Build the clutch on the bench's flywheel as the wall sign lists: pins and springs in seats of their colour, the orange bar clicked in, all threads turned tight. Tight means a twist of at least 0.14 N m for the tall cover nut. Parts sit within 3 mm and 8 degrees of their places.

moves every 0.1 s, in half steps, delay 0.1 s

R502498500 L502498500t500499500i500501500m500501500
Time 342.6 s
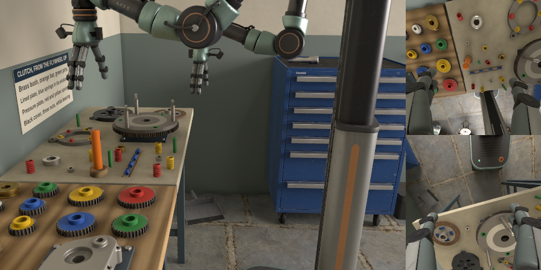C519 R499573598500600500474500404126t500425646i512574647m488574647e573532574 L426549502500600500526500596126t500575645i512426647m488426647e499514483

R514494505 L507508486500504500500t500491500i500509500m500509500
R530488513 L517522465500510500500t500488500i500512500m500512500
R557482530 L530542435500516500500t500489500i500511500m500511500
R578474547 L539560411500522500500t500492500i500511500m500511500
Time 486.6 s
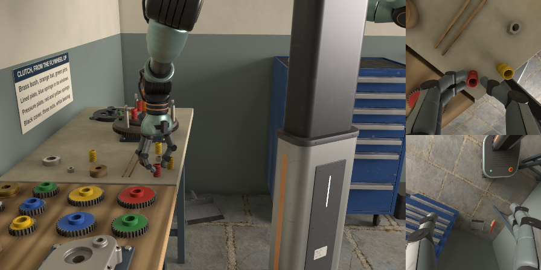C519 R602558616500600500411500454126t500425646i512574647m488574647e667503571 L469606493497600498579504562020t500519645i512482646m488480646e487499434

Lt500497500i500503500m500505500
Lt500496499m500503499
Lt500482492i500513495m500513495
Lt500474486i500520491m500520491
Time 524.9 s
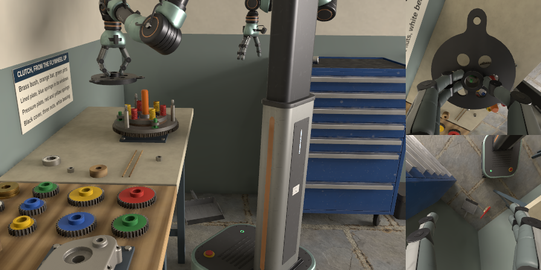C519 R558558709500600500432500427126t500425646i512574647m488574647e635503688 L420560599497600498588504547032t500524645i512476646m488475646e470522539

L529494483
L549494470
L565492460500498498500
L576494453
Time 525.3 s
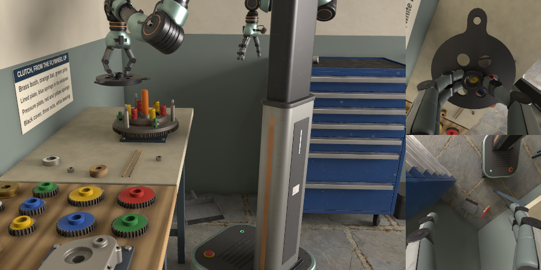C519 R557558709500600500432500427126t500425646i512574647m488574647e635503688 L427560595497600498588504547032t500524645i512476646m488475646e472521534

L578494451502498500500
L576494453502498500500
L572496455
L559500466500498498500
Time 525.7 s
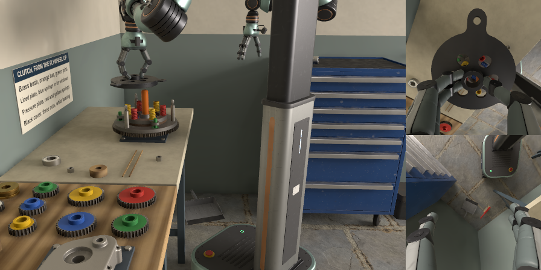C519 R558558709500600500432500426126t500425646i512574647m488574647e635503688 L442560585497600499588503548032t500524645i512476646m488475646e474510514

L545502476
L524510489
L512518494
L504522498
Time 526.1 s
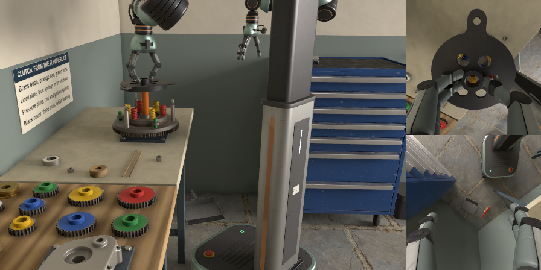C519 R558558709500600500432500427126t500425646i512574647m488574647e634503688 L450563581498600499587503549032t500524645i512476646m488475646e476502506

L502520500
L502524500
L504530500
L504532500
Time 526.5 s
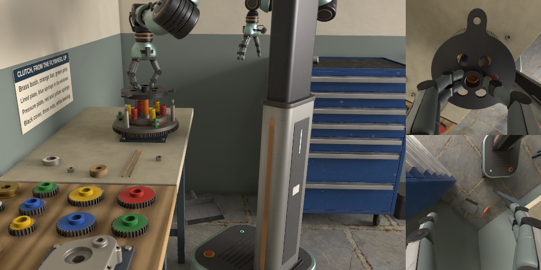C519 R558558709500600500432500427126t500425646i512574647m488574647e634503688 L450569581498600499587502549032t500524645i512476646m488475646e483508508

L502526500
L502518500
L502512500
L502508500
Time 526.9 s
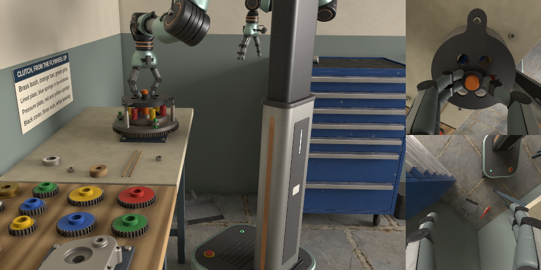C519 R558558709500600500432500427126t500425646i512574647m488574647e634503688 L450576581498600499587502549032t500524645i512476646m488475646e490513512

L502506498
L502502498
hold
hold
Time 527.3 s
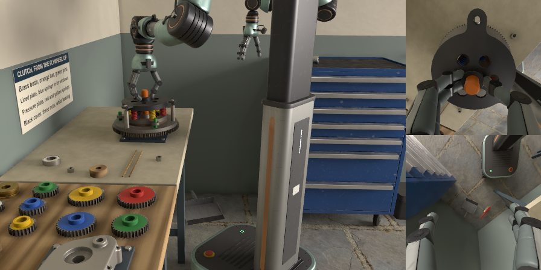C519 R558558709500600500432500427126t500425646i512574647m488574647e634503688 L450578581498600499587502549032t500524645i512476646m488475646e492515513

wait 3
L502494502
hold
hold
L502492500
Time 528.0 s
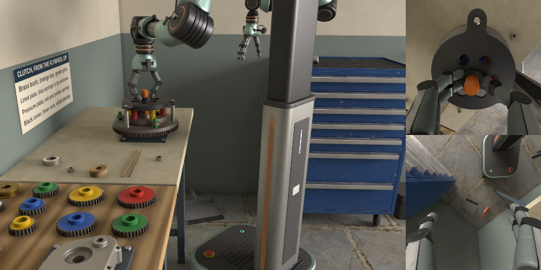C519 R558558709500600500432500427126t500425646i512574647m488574647e634503688 L450578581498600499587502549032t500524645i512476646m488475646e492515513

hold
L502494500
L502504500t500458475m500537482
L504518500t500467484i500527490m500529489
L504516500t500488496i500510497m500510497
Lt500501500i500499500m500499500
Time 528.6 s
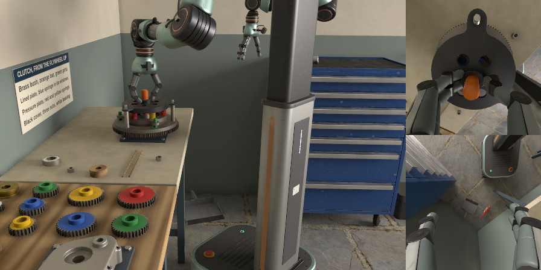C519 R558558709500600500432500427126t500425646i512574647m488574647e634503688 L450581581498600499587502549032t500525645i512476646m488475646e494516514

Lt500502500i500498500m500498500
Lt500503500i500498500m500498500
Lt500504500i500497500m500497500
hold
L502498498t500501500
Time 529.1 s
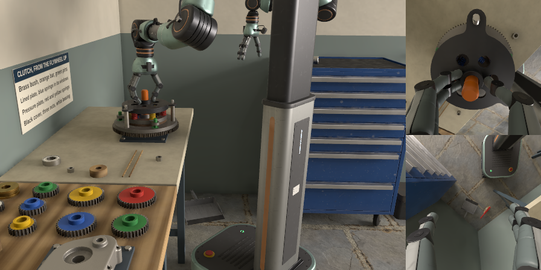C519 R558558709500600500432500427126t500425646i512574647m488574647e634503688 L450581581498600499587503549040t500528645i512472646m488471647e494517515

L502494498t500501500i500499500m500499500
L500478498i500499500
L500458498t500502501
L500444498i500499500
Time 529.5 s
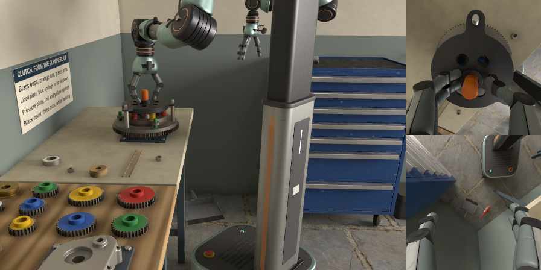C519 R558558709500600500432500427126t500425646i512574647m488574647e634503688 L450579581498600499587502549043t500530645i512470646m488470647e493516514

L498440498500498500500t500497500i500504500m500505500
L484450493500492500500t500495500i500505500
L463462485500484500500t500495500m500505500
L439486472500470498500t500495500i500505500m500505500
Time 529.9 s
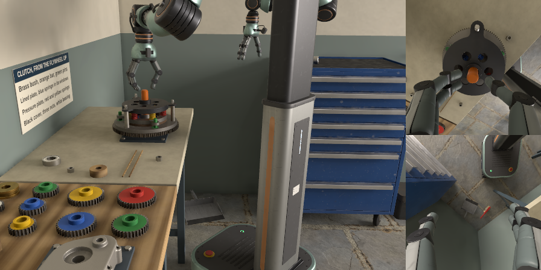C519 R558558709500600500432500427126t500425646i512574647m488574647e634503688 L449568581497600499586503551039t500529645i512473646m488473647e481507508

L419504461500458498500t500495500i500505500m500505500
L408524445502448500500t500499500i500501500m500501500
L411542431502444500500t500488496i500509497m500510497
L419558417502440500500t500499500i500501500m500501500
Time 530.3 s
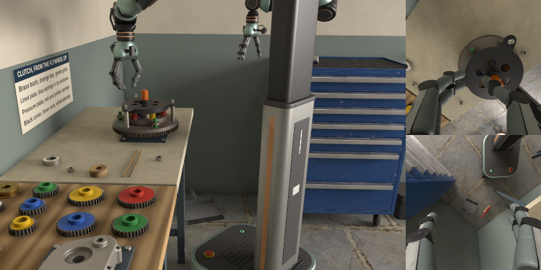C519 R558558709500600500432500427126t500425646i512574647m488574647e634503688 L433568573499600498569502572029t500524645i512477646m488478647e462487503

L433568408500440500500t500490497i500508498m500508498
L444568398500440500500t500504502i500498502m500497501
L452560392500440502500
L458550385500440502500
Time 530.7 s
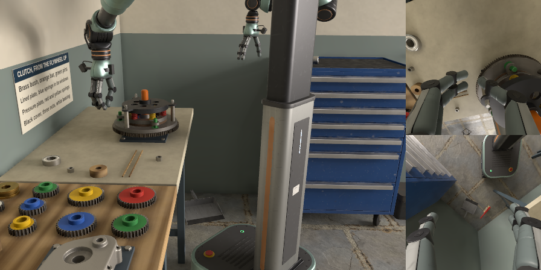C519 R558558709500600500432500427126t500425646i512574647m488574647e634503688 L418582554500600499532501595016t500517644i512483645m488483645e460482502

L462546381500438502500i500498500
L469546377500438502500
L477546375500438502500
L485546374500440500500
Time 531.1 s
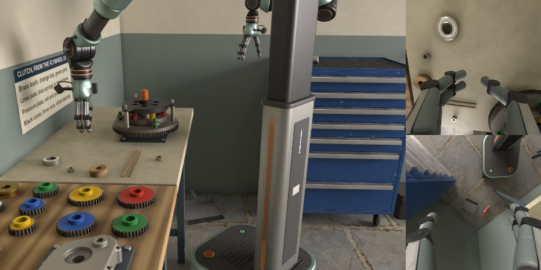C519 R558558709500600500432500427126t500425646i512574647m488574647e634503688 L410592530500600499488501599025t500522646i512479647m488479646e461481501

L489546376500442500500
L494542396500450502500
L497532422500462502500
L500516454498480502500
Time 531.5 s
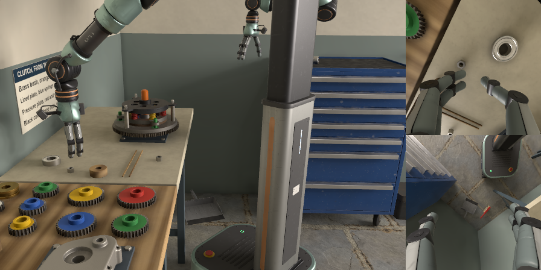C519 R558558709500600500432500427126t500425646i512574647m488574647e634503688 L407602505500600500449500586026t500522646i512479646m488479646e466490503

L501506480498492500500
hold
hold
hold
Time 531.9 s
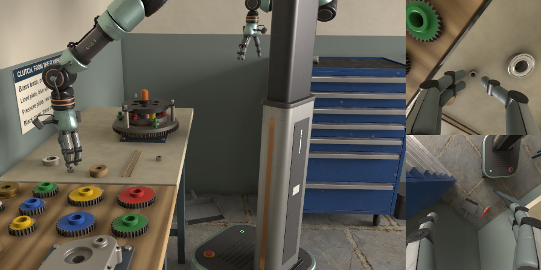C519 R558558709500600500432500427126t500425646i512574647m488574647e634503688 L407605499500600500441500581026t500522646i512479646m488479646e466494505

L500508500
L498518500
L500524502500502500500
L502522502
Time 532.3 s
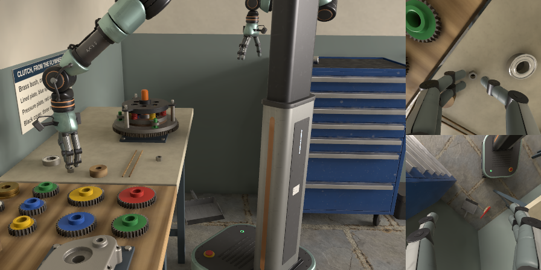C519 R558558709500600500432500427126t500425646i512574647m488574647e634503688 L407607499500600500441500581026t500522646i512479646m488479646e466496507

L502516502
L502510500t500496500i500504500m500504500
Lt500495500i500505500
Lt500495500m500504500
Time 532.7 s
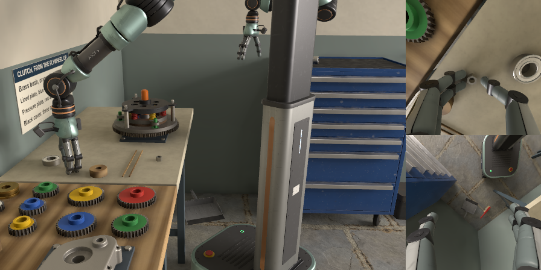C519 R558558709500600500432500427126t500425646i512574647m488574647e634503688 L407611499500600500442500581024t500521646i512480646m488480646e466501510

Lt500495500i500505500m500504500
Lt500495500i500505500m500504500
Lt500499500i500501500m500502500
Lt500489495i500508497m500508497
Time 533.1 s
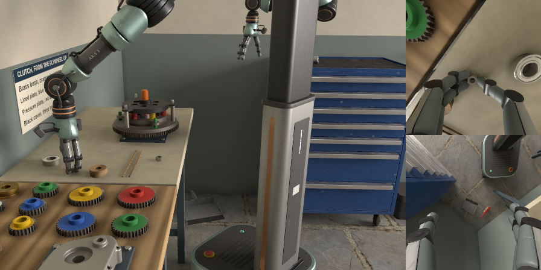C519 R558558709500600500432500427126t500425646i512574647m488574647e634503688 L407611500500600500442500581013t500515646i512485647m488485646e466501510

Lt500478489i500516493m500516493
L500498500t500473484i500522489m500521490
L500490500t500477487i500520490m500519491
L500480504t500480489i500519491m500518492
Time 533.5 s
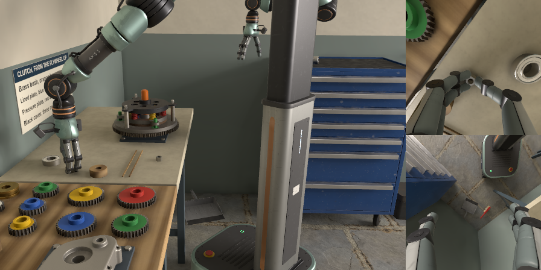C519 R558558709500600500432500427126t500425646i512574647m488574647e634503688 L407611499500600500442500581004t500510643i512488645m488488645e466501510

L505470518t500481490i500518492
L512466542500502500500
L519464575498504500500m500517493
L526464601498506498500
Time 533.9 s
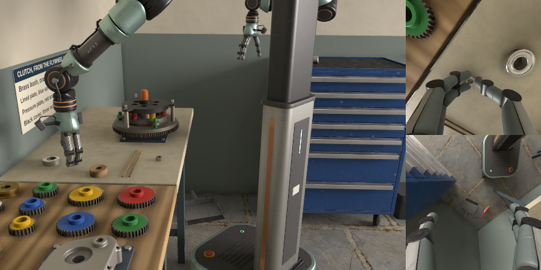C519 R558558709500600500432500427126t500425646i512574647m488574647e634503688 L407606503500600499442500582004t500510643i512488645m488489645e467495505

L526462615498506498500t500482491i500517492m500516493
L524462619498506498500t500483492i500516493
L522462621498506496500m500515493
L522460621498508496500t500484492i500515494m500514494
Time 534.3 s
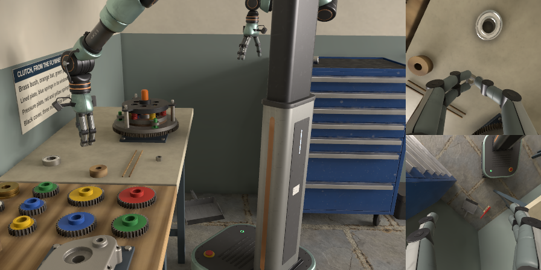C519 R558558709500600500432500427126t500425646i512574647m488574647e634503688 L412599526501600497446503584004t500510644i512489645m488489645e466488501

L520462619498508498500t500485492i500514494m500513494
L520462619498508498500t500486494i500513495m500512495
L516460617498508498500t500487494i500512495m500511495
L514456620498508498500
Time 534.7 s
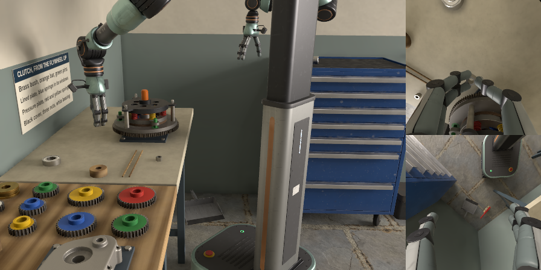C519 R558558709500600500432500427126t500425646i512574647m488574647e634503688 L416591551502600495451506587004t500510644i512489646m488489645e467497506

L518452617498506498500t500488495i500510496m500510496
L526452613496506498500t500489495m500509496
L544456610
L562464604t500490495i500509496
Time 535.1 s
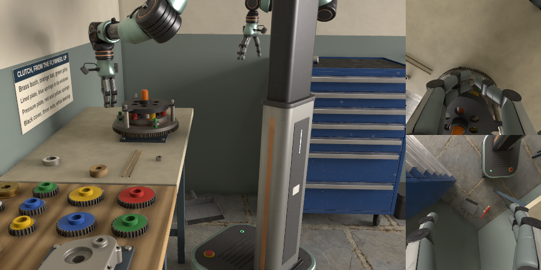C519 R558558709500600500432500427126t500425646i512574647m488574647e634503688 L420582575503600493455508589005t500511644i512489646m488489645e471514521

L577470593t500490496m500508497
L581476581502498500500
L566482560502496500500
L548488540502496500500
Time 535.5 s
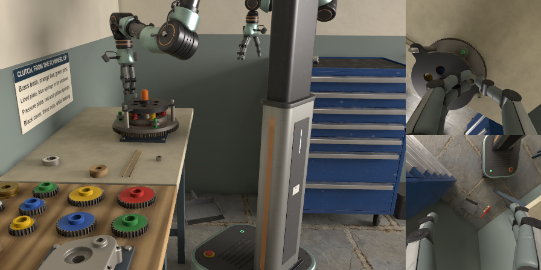C519 R558558709500600500432500427126t500425646i512574647m488574647e634503688 L434575596503600493455508589005t500511645i512489646m488489645e484528540

L525494517t500491496i500508497m500507497
hold
hold
Li500507497
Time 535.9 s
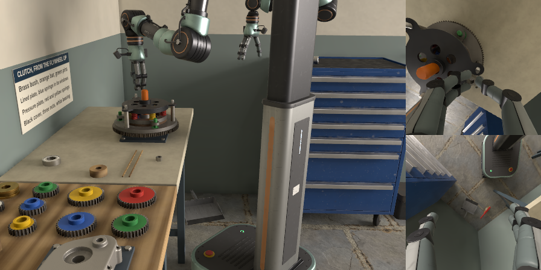C519 R558558709500600500432500427126t500425646i512574647m488574647e634503688 L441574601503600493454507588005t500511645i512489646m488489645e491531548

Lt500492496
Lm500506497
L496504502
L486516509t500490495i500509496m500508497
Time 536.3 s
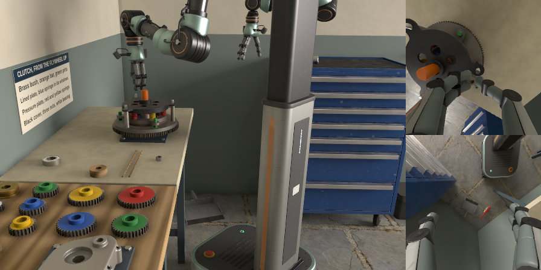C519 R558558709500600500432500427126t500425646i512574647m488574647e634503688 L440574601503600493454507588006t500511644i512489646m488489645e491531547

L484524511502500500500t500487494i500511495m500510496
L490522504t500485493i500512494m500511495
L498516500i500513494m500512495
L500514498t500485493
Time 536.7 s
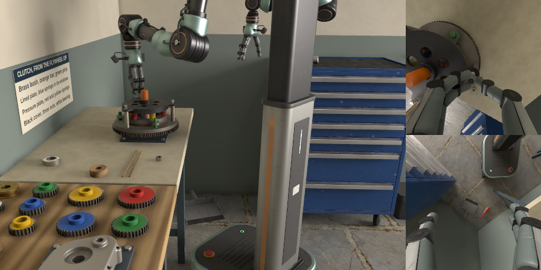C519 R558558709500600500432500427126t500425646i512574647m488574647e634503688 L438578603504600494454507588005t500511644i512489645m488489645e490532550

L502510498t500484493
hold
hold
L504500500500520500500t500486493i500513495
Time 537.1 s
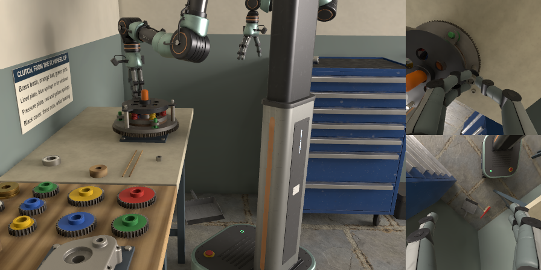C519 R558558709500600500432500426126t500425646i512574647m488574647e634503688 L438580603503600494454507588004t500511644i512489645m488489645e490532550

L504500500500546500500t500487494i500512496
L506500500500576500500i500511495m500511496
L506500498500600500500t500488495i500512495m500510496
L506500498500614500500t500489495i500511495
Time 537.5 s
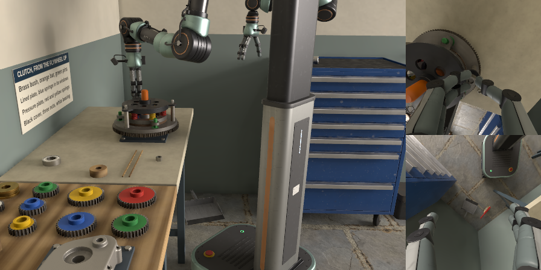C519 R558558709500600500432500427126t500425646i512574647m488574647e634503688 L438580603501600493481507598005t500510644i512488646m488489645e492532550

L506500496500618500500m500510496
L506500496500618500500t500490496i500510496m500509497
L506500496500614500500
L504500494500616500500
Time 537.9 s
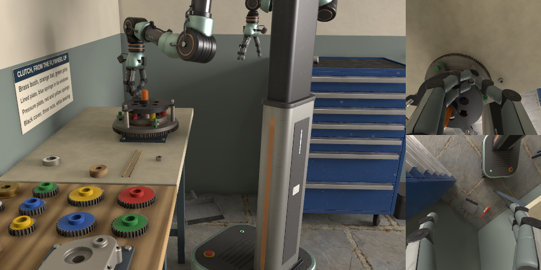C519 R558558709500600500432500427126t500425646i512574647m488574647e634503688 L439580603496600494559507581005t500511644i512488646m488488645e496532549

L504500494500616500500t500491496i500509496
L502500494500616500500i500508497m500508497
L500500494500614500500t500492497m500507497
L500500494500616498500t500493497
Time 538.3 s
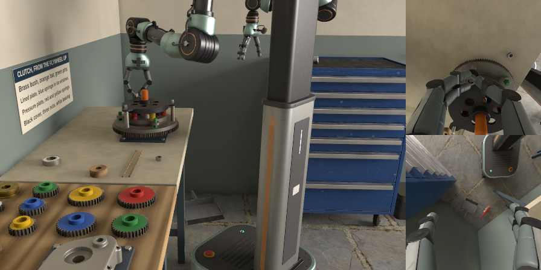C519 R558558709500600500432500427126t500425646i512574647m488574647e634503688 L439580602493600499599507512005t500511644i512488646m488488646e497531545

L498500494500616498500
L498502494500618500500
L498500494500616500500
L496500496500614500500
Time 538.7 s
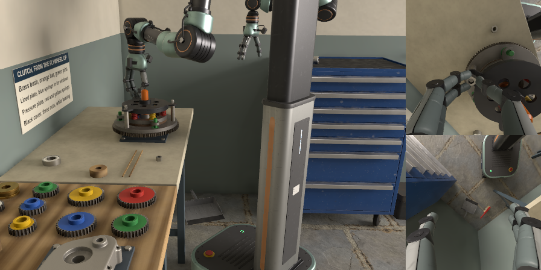C519 R558558709500600500432500427126t500425646i512574647m488574647e634503688 L439580601495600504575507434005t500511645i512488646m488489645e494529539

L496500496500616500500
L496500498500614500500
L496500498500614500500t500491496i500509496m500507497
L496500500500616500500
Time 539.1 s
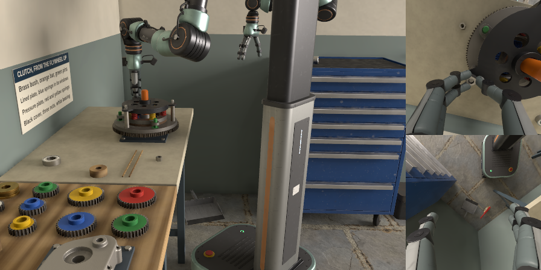C519 R558558709500600500432500427126t500425646i512574647m488574647e634503688 L438580601500600507503507400006t500511645i512489646m488489645e490528537

L496500502500616500500
L496500502500616500500t500490496m500508497
L498500502500616500500t500489495i500510496
L498500504500616500500m500509497
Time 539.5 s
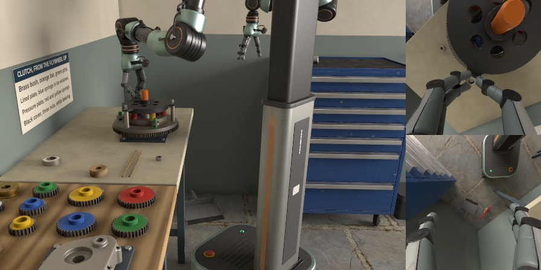C519 R558558709500600500432500427126t500425646i512574647m488574647e634503688 L437580601505600504428507431005t500511645i512489645m488489645e487528540

L500500504500616500500
L500500504502616500500
L502500504502612500500t500492497i500508497m500506498
L502500504500588500500t500497499i500503499m500502499
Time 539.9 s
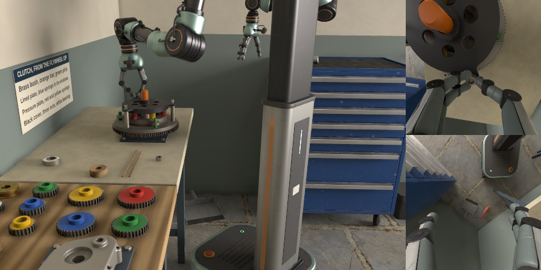C519 R558558709500600500432500426126t500425646i512574647m488574647e634503688 L437580602507600500400507506005t500511644i512489645m488489645e487530545

L502500502500560502500t500501500i500499500m500499500
L502500500502512504500t500502500i500498500m500498500
L502498498504466508500t500503500i500497500m500497500
L502498494502424506500t500504500i500497500m500496500
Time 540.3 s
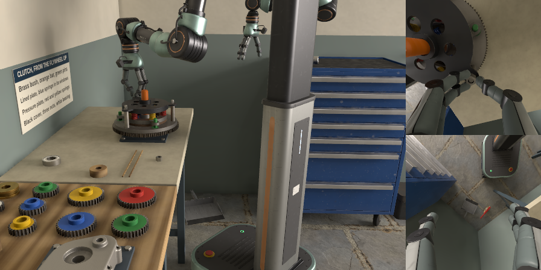C519 R558558709500600500432500427126t500425646i512574647m488574647e634503688 L437580603505600497412506546009t500513645i512486646m488488646e489531547

L502498494500398502500t500506500i500495500m500494500
L500498496500386500500i500495500
L502498494500382500500t500504501i500497501m500497501
L504498494500384500500
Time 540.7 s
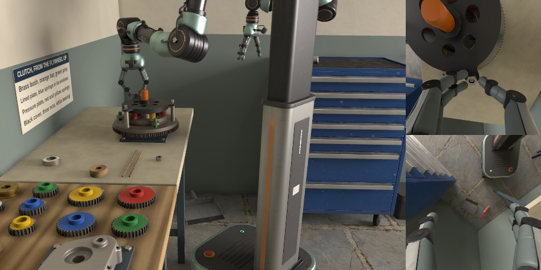C519 R558558709500600500432500427126t500425646i512574647m488574647e634503688 L437580602503600500401503483020t500518645i512481646m488482646e489530544

L504500494500384500500
L504498496500384500500i500501500
L504498496500384500500
L504498498500384500500
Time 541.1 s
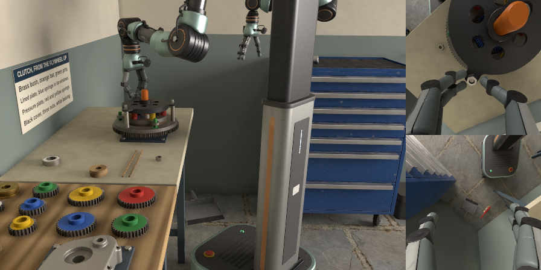C519 R558558709500600500432500427126t500425646i512574647m488574647e634503688 L438580601502600502447503415023t500521646i512480647m488481647e490529541

L504500498500384500500
L506500498500382500500
L506498498500380500500
L504498500500376500500
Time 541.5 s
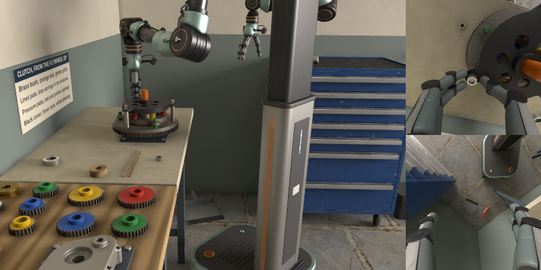C519 R558558709500600500432500427126t500425646i512574647m488574647e634503688 L438580601500600503527503404023t500521646i512480647m488481647e491530541

L504498502500376500500
L502498502500378500500
L502498502500378500500
L500500502500378500500
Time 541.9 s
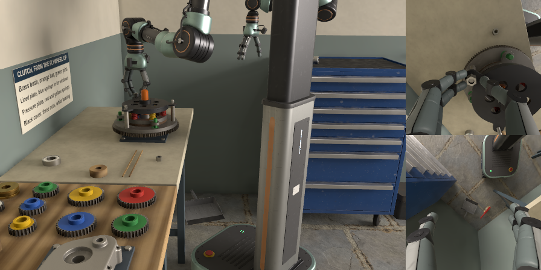C519 R558558709500600500432500427126t500425646i512574647m488574647e634503688 L439580602498600501592502460023t500521646i512481647m488481647e493530542

L500500502500376502500
L500498502500376502500
L500498500500380500500
L500498500500380500500
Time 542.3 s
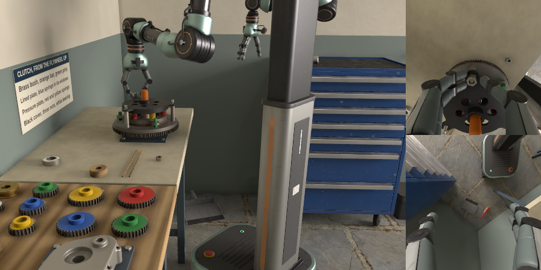C519 R558558709500600500432500427126t500425646i512574647m488574647e634503688 L439580603497600499589503545023t500521646i512481647m488481647e494531545

L498500500500380500500
L498500500500392500500t500495500i500506500m500505500
L498498498500416500500
L500498498500446500500t500494500i500506500m500505500
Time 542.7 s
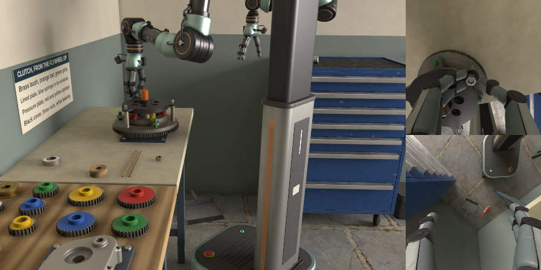C519 R558558709500600500432500427126t500425646i512574647m488574647e634503688 L438580603499600497528503596021t500520646i512482647m488482647e493531547

L500498498500474500500t500499500i500501500m500501500
Lt500492496i500507497m500507497
Lt500482491i500515493m500515494
Lt500474485i500521489m500522490
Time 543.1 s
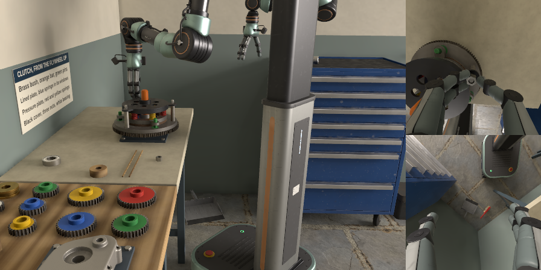C519 R558558709500600500432500427126t500425646i512574647m488574647e634503688 L438580603500600497503503600011t500514645i512487647m488485647e492531547

L502498498t500473483i500523488m500522489
Lt500475484i500522489m500520490
L502496498500510500500t500474485i500523489m500520490
L502496498500530500500t500478488i500520491m500517492
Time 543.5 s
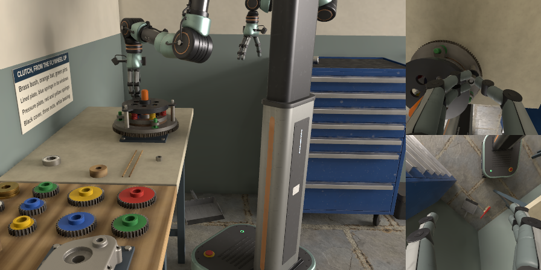C519 R558558709500600500432500427126t500425646i512574647m488574647e634503688 L438580603500600497503503600004t500510643i512489645m488489645e492531547

L502496496502558500500t500479489i500519492m500516493
L504498496502588500500t500482491i500516493m500513494
L504498496500610500500t500483491m500513495
L504498496500618500500t500480490i500517492m500514494
